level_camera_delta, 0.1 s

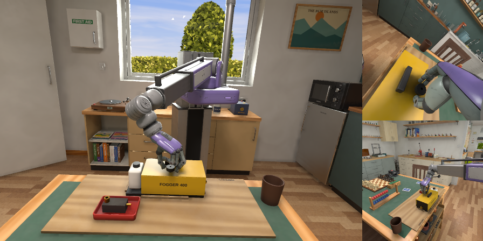R -21 341 595, -1 100 0, 98 1 -19, 35, tips 15 22 122, 24 71 123, 7 72 123, -8 31 78, -18 32 70. Base. Camera 758, 1 28 96, 100 -5 0

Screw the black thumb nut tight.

R500500499501443500492t500504500i500492500m500495500r500500499l501500500 B500500500
